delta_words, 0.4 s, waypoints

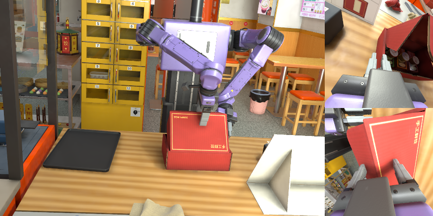R 197 457 1282, -3 93 35, 9 36 -93, 76. L 322 556 1342, -5 53 -85, -96 -25 -9, 16. Base. Camera 650, 3 32 95, 100 -8 0

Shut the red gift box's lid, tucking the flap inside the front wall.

R down 12 away 3 tipnear 10 tipright 1 close 15 L left 1 down 6 away 1 tipaway 1 close 1 B500500500
